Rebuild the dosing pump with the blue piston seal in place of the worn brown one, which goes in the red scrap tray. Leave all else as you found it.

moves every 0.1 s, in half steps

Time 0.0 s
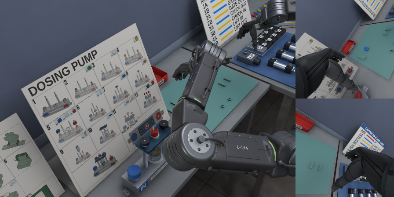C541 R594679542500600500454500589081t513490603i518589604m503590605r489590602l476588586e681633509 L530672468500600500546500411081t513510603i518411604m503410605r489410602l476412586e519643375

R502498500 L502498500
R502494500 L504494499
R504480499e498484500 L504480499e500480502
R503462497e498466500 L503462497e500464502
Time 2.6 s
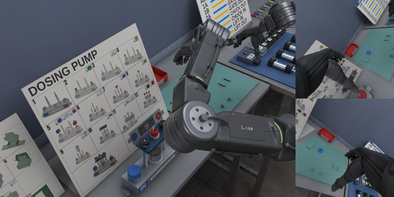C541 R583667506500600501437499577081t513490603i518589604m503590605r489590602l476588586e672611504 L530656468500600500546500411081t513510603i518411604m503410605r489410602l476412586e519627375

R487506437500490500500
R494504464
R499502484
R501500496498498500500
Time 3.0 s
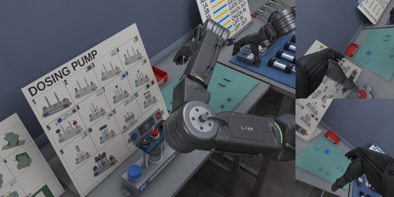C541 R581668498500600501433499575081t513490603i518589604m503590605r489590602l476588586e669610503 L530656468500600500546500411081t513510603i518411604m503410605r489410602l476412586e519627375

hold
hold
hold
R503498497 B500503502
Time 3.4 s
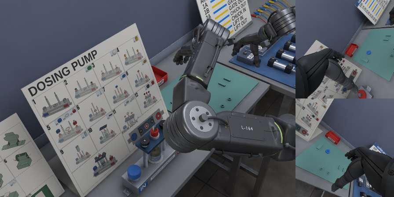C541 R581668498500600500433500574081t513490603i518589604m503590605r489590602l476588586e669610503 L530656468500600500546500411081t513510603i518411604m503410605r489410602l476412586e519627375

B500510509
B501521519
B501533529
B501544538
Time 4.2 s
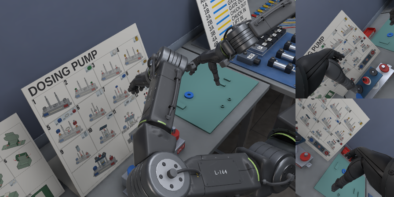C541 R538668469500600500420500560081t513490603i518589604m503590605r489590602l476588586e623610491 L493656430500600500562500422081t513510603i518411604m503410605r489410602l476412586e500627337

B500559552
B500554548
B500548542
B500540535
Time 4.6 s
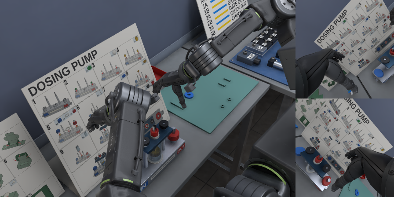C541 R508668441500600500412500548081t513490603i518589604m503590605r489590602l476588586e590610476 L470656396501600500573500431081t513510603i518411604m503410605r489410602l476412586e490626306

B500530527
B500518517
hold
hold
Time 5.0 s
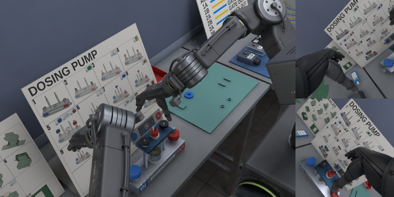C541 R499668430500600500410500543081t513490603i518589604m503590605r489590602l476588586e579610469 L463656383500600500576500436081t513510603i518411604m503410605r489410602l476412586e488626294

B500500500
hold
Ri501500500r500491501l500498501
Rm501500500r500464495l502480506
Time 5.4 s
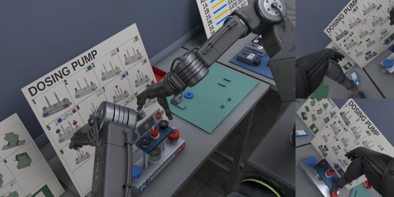C541 R500668430500600500410500543081t513490603i518589604m503590605r489588602l476587586e578610469 L463656383500600500576500436081t513510603i518411604m503410605r489410602l476412586e488627294

Ri502500500m502500500r502446473l505455497
Rr502455456l506448474
Rl504465460
hold
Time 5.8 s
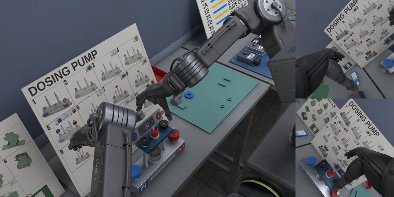C541 R500668430500600500410500543081t513490603i520589604m505590605r491533564l482532566e578610469 L464656383500600500576500436081t513510603i518411604m503410605r489410602l476412586e488626294

Rl500499486
Ri500499500r500501495l500501495
R504502501t500506501i500491501m500494500
R505506503t500511501i500486501m500488500
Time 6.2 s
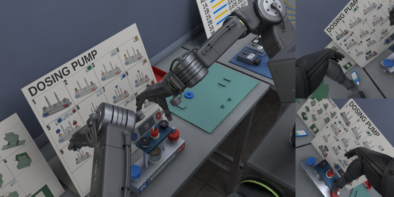C541 R499668430500600500410500543081t513490604i520586605m505589605r491534556l482533551e578610469 L463656383500600500576500436081t513510603i518411604m503410605r489410602l476412586e488627294

R505530503t500511501i500486501m500488500
R505558503t500513500i500488500m500488500
R505574503t500511500i500496500m500490500
R505570503t500506500i500496500m500495500
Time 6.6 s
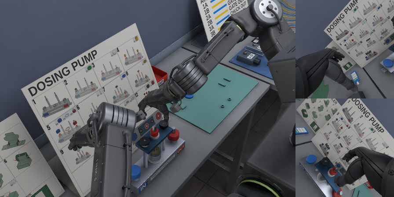C541 R500676431500600500410500543054t513506604i520571605m505573605r491534555l482533550e576613470 L463656383500600500576500436081t513510603i518411604m503410605r489410602l476412586e488627294

R505548503i501500500m500499500
R504526501t500514499i500492499m500495499r500500499l501500499
Rt500502500i500499500m500498500r500499500l501500500
Rt501515498i499493499m500492499r500500499l500500499
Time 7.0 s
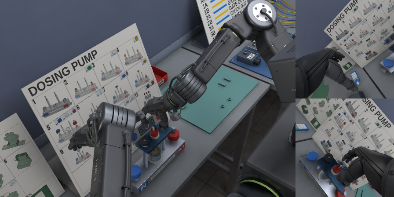C541 R500682431500600500410500543040t513515604i520566605m505569605r491534555l482533550e575616471 L463656383500600500576500436081t513510603i518411604m503410605r489410602l476412586e488627294

Rt500495500i500503500m500501500r500500501l500500501
Rt500495500m500501500
hold
hold
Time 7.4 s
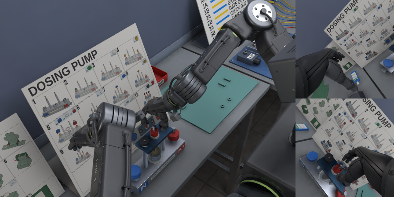C541 R500682431500600500410500543045t513511604i520568605m505569605r491534556l482533550e575616471 L463656383500600500576500436081t513510603i518411604m503410605r489410602l476412586e488627294

R506498501
hold
hold
R504498501
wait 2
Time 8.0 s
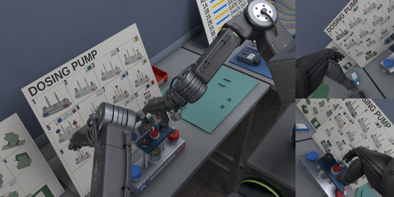C541 R500682431500600500410500543046t513510604i520569605m505569605r491534556l482533550e575616471 L463656383500600500576500436081t513510603i518411604m503410605r489410602l476412586e488627294

R502500500t500501500i500499500e499494494
R500508498t500506500i500495500m500495500
R497518497
R500526498i500495500
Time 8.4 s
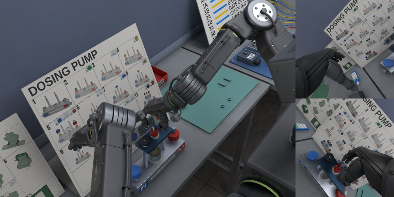C541 R500683431500600500410500543039t513514604i520565605m505565605r491534556l482533550e574615470 L463656383500600500576500436081t513510603i518411604m503410605r489410602l476412586e488627294

R500526500t500504500i500495500m500495500
R502518500t500503500
Rt500503500i500496500m500496500
R504502499t500504500i500496500m500496500
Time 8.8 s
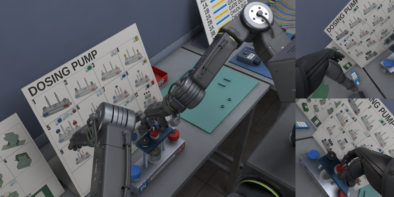C541 R499687431500600500410500543030t513518604i520560605m505561605r491534556l482533550e573617471 L463656383500600500576500436081t513510603i518411604m503410605r489410602l476412586e488627294

Ri500496500m500496500
Rt500504500i500496500m500496500
Rt500504500i500496500m500496500
Rt500504500i500496500m500496500
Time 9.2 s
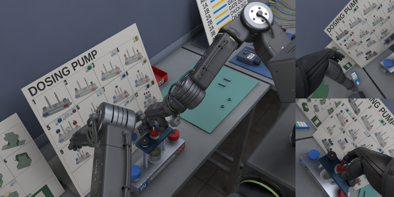C541 R499687431500600500410500543022t513522604i520556605m505556605r491534556l482533550e573617471 L463656383500600500576500436081t513510603i518411604m503410605r489410602l476412586e488627294

Rt500502500i500495500m500496500
Rt500501500i500499500m501500500
Rt500507498i499498499m500498499r500500499l500500499
Rt501513496i499496498m500496498r500500497l500500498
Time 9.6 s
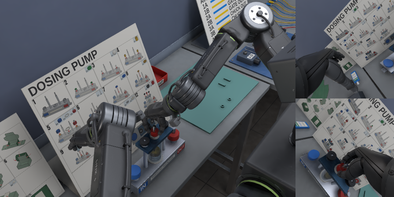C541 R499687431500600500410500543020t513522605i520554605m506555605r491534556l482533550e573617471 L463656383500600500576500436081t513510603i518411604m503410605r489410602l476412586e488627294

Rt501516495i499493498m499494497l501500498
Rt501514496l501500498
Ri499492498m500493497r500500498l501501498
Rm500493498r500500498
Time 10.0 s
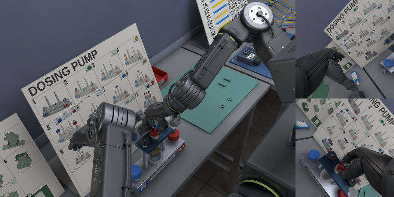C541 R499687431500600500410500543018t513524604i520554605m505554604r492534553l482533548e573617471 L463656383500600500576500436081t513510603i518411604m503410605r489410602l476412586e488627294

R504496501r500500498l500500498
R502486502
R502470500t501514496r500500498l500500498
R502442500
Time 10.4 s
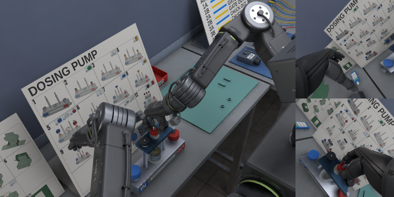C541 R499685431500600500410500543017t513524604i520554605m505554605r492534551l482533546e573617471 L463656383500600500576500436081t513510603i518411604m503410605r489410602l476412586e488627294

R504418501
R509408512r500501498l500501498e536466498
R516416527e544472507
R527460551e552492526
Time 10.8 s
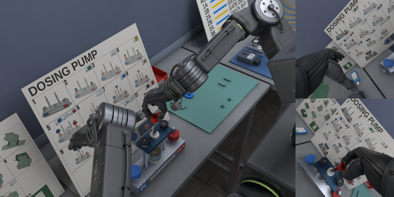C541 R500671432500600500410500543017t513524604i520554605m505554605r492534549l482534544e579611471 L463656383500600500576500436081t513510603i518411604m503410605r489410602l476412586e488627294

R538508574
R546548590r500501499l500501499
R549566598
R552574601
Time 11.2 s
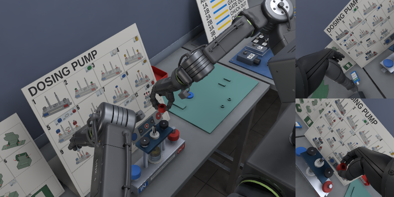C541 R507676446499600500410500543017t513524604i520554605m505554605r492535548l482535543e590616479 L463656383500600500576500436081t513510603i518411604m503410605r489410602l476412586e488627294

R552574601e572554550
R554574601e573554544
R552574599e573554538
R552574601e573558534
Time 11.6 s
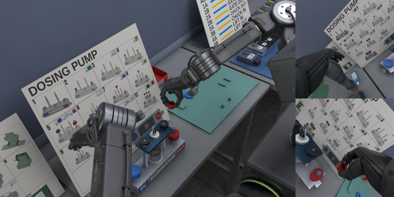C541 R515689463500600499410500543017t513524604i520554605m505554605r492535547l482535542e603626487 L463656383500600500576500436081t513510603i518411604m503410605r489410602l476412586e488627294

R552574601e573558527
R552574601e570560522
R549574598e570572520
R545574587
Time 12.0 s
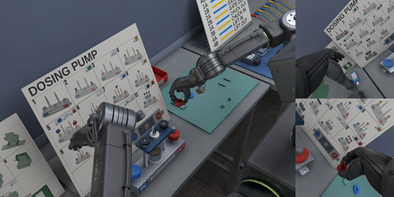C541 R524701480500600499410500543017t513524604i520554605m505554605r492535547l482535542e615636492 L464656383500600500576500436081t513510603i518411604m503410605r489410602l476412586e488627294

R538574574
R527570551
R519566533e511548506
R510564516
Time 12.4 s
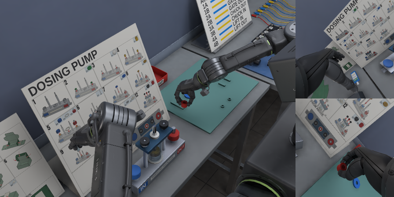C541 R529714491500600499410500543017t513524604i520554605m505554605r492535547l482535542e621645493 L464656383500600500576500436081t513510603i518411604m503410605r489410602l476412586e488627294

R506562507
R502552502
R502540500
R502522498
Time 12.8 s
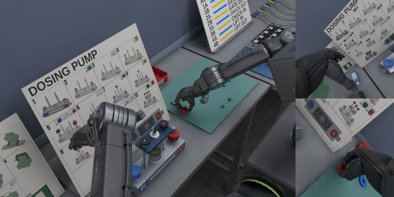C541 R530723492500600500410500543017t513524604i520554605m505554605r492535547l482535542e620651494 L464656383500600500576500436081t513510603i518411604m503410605r489410602l476412586e488626294

R502510500
hold
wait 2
R502498498
Rt501510497i499494498m500495498
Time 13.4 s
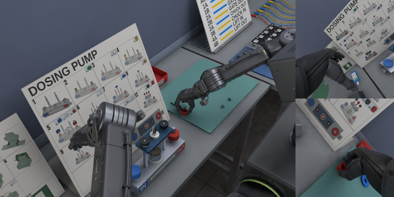C541 R530725492500600500410500543017t513524604i520554605m505554605r492535547l482535542e620652494 L464656383500600500576500436081t513510603i518411604m503410605r489410602l476412586e488626294

Rt500503499i500498499m500498499
R502500500t500499500i500501500m500501500
Rt500499500i500502500m500502500
R502498500t500499500i500502500m500502500
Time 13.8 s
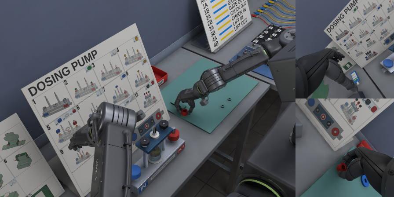C541 R530725492500600500410500543021t513522604i520555605m505555605r492535547l482535542e620652494 L464656383500600500576500436081t513510603i518411604m503410605r489410602l476412586e488626294

R502486500t500498500i500503500m500502500
R499468496t500495500i500506500m500506500r500500501l500499501
R495442487t500489500i500511500m500511500r500499504l501498502
R490420471t500487500i500513500m500514500r500499503l500499503
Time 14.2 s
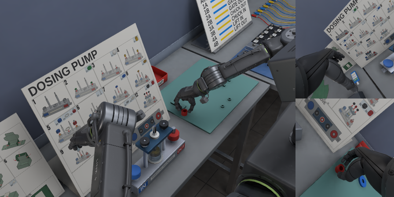C541 R529721492500600500410500543031t513517604i520561605m505561605r492535548l482534543e621650494 L464656383500600500576500436081t513510603i518411604m503410605r489410602l476412586e488626294

R479410449r500499506l501498503e481454496
R468412427l500499504e460452496
R459418415l500500503
R458422409r500500502l500500503
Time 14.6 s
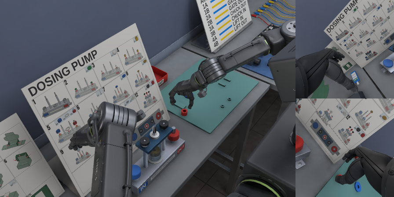C541 R524706481499600500410500543051t513507604i520571605m505571605r492534554l482533548e616643493 L464656383500600500576500436081t513510603i518411604m503410605r489410602l476412586e488626294

R458424407
R458422407e429446482
R458422407l500500501
R458422407
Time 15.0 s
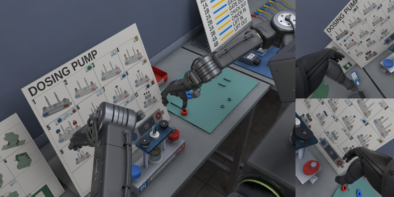C541 R517693466500600500410500543051t513507604i520571605m505571605r492534555l482533549e604634491 L464656383500600500576500436081t513510603i518411604m503410605r489410602l476412586e488627294

R457428405
R456436401e418448458
R453454395e408454450
R450474392e402464445
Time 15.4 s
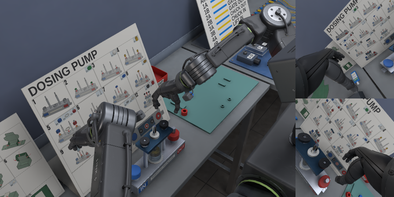C541 R509682449500600500410500543052t513507604i520571605m505571605r492534555l482533550e590625484 L463656383500600500577500436081t513510603i518411604m503410605r489410602l476412586e488627294

R453496395e404472441
R460510406e417468438
R471520431e436478448
R483524457e456492466
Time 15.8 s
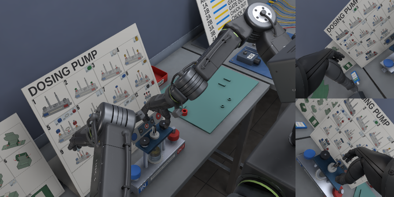C541 R501683433500600500410500543052t513507604i520571605m505571605r492534555l482533550e575620474 L463656383500600500577500436081t513510603i518411604m503410605r489410602l476412586e488627294

R493520479
hold
hold
hold
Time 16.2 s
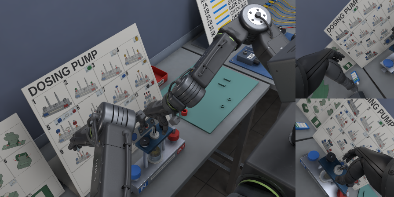C541 R499685430500600500410500543052t513507604i520571605m505571605r492534555l482533550e572620472 L463656383500600500576500436081t513510603i518411604m503410605r489410602l476412586e488626294

hold
R502508502t500506500i499494500m500495500
R502518502
R502526502t500506500m500495500
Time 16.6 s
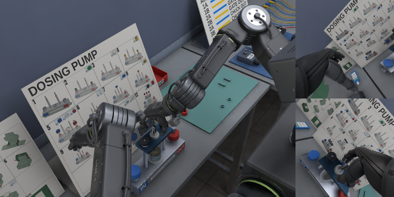C541 R499687430500600500410500543042t513512604i520566605m505567605r492534555l482533550e572621473 L463656383500600500576500436081t513510603i518411604m503410605r489410602l476412586e488626294

R504526501t500505500i500495500m500495500
R504518499i500495500m500495500
Rt500504500m500495500
R502502500t500503500i500495500m500495500
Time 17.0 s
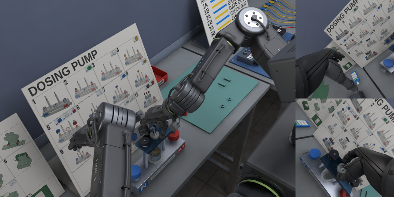C541 R499690430500600500410500543033t513516604i520561605m505562605r492534555l482533550e571623473 L463656383500600500576500436081t513510603i518411604m503410605r489410602l476412586e488626294

Rt500504500i500496500m500495500
Ri500496500m500495500
Rt500504500i500495500m500495500
Rt500504500m500495500
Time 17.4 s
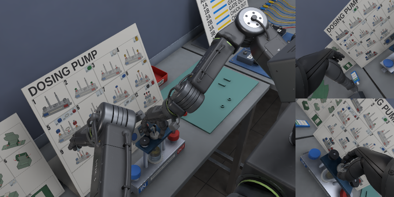C541 R499690430500600500410500543025t513518604i520556605m505557605r492534555l482533550e571623473 L463656383500600500576500436081t513510603i518411604m503410605r489410602l476412586e488626294

Rt500499500i500495500m500501500
Rt500504499i500499499m500499499
Rt500509498i500498499m500497498r500500499l501500499
Rt501512498i499497499m500494498r500500497l501500498
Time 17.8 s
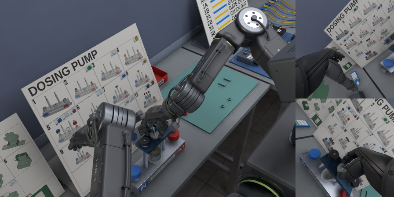C541 R499690430500600500410500543024t513519604i520556605m505557605r492534555l482533550e571623473 L463656383500600500576500436081t513510603i518411604m503410605r489410602l476412586e488626294

Rt501509499m500496499
Rm500495499l501500498
Rr500500498l500500498
Rr500500498
R504498501
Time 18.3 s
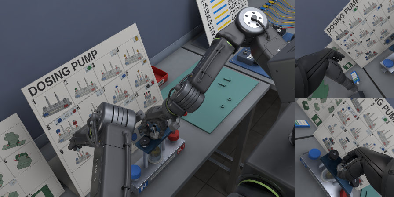C541 R499690430500600500410500543024t513519605i520556605m505556605r492534551l482533547e571623473 L463656383500600500576500436081t513510603i518411604m503410605r489410602l476412586e488626294

R504492501t500509498i500495499r500500498l500500498
R504484501r500500498
R502466500t500510498r500500498
R502448500m500495498r500501498l500501498
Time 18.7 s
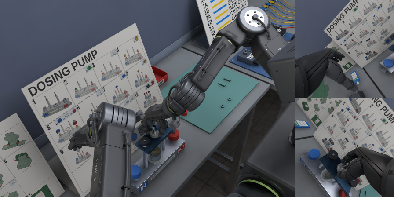C541 R499688430500600500410500543023t513520605i520555605m505556605r492534549l482533545e572622473 L463656383500600500576500436081t513510603i518411604m503410605r489410602l476412586e488626294

R502428500t501510498e521466492
R507416503e527462492
R513420514r499501499l500501499e535466499
R522436526t501511497
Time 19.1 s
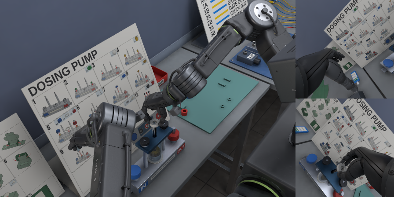C541 R500675431500600500410500543023t513520605i520555605m505556605r492535548l482534543e576616472 L463656383500600500576500436081t513510603i518411604m503410605r489410602l476412586e488627294

R532466544i499495498
R541496557r500501499
R545520566m500494498
R547538570
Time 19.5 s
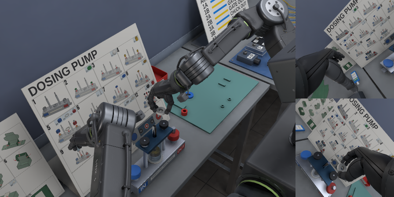C541 R505672439499600500410500543023t513520604i520555605m505556605r492536547l482535543e585617478 L463656383500600500576500436081t513510603i518411604m503410605r489410602l476412586e488627294

R549546569e560532542
R549548569
R549548569
R549548569
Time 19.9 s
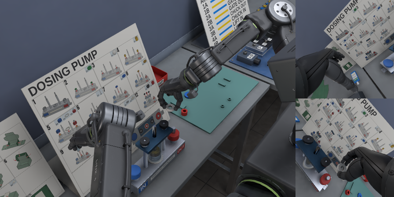C541 R513680451499600500410500543023t513520604i520555605m505556605r492536547l482535543e596623485 L463656383500600500576500436081t513510603i518411604m503410605r489410602l476412586e488627294

R549548569
R549548569
R549548569e570540520
R549548569
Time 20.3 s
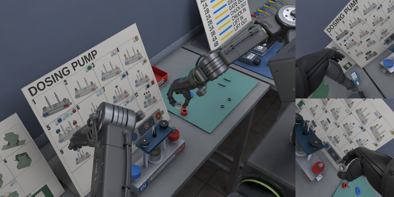C541 R521689463499600500410500543023t513520604i520555605m505556605r492536547l482535543e608631490 L463656383500600500576500436081t513510603i518411604m503410605r489410602l476412586e488627294

R549548569
R549548569
R549548569
R549548569
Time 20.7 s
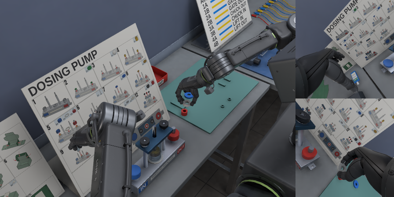C541 R530697475499600499410500543023t513520604i520555605m505556605r492536547l482535543e621638492 L464656383500600500576500436081t513510603i518411604m503410605r489410602l476412586e488627294

R549548569
R549548569
R547548568
R547548568
